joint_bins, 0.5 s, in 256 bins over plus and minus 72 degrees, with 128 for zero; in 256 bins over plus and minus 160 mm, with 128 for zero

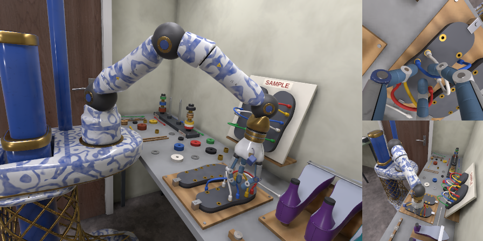R joints 60 48 22 80 -22 63 -136, 407 -392 93, -12 3 -99, -22 97 6, 19, tips 0 -18 147, 16 8 147, -15 9 146. Torso joints 534. Base. Camera -59 -765 451, 50 82 -29, 86 -49 9

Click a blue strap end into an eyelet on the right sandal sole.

123 116 118 139 139 123 174 38 128 128 128 127 128 128 128 128 128 128 128 128 128
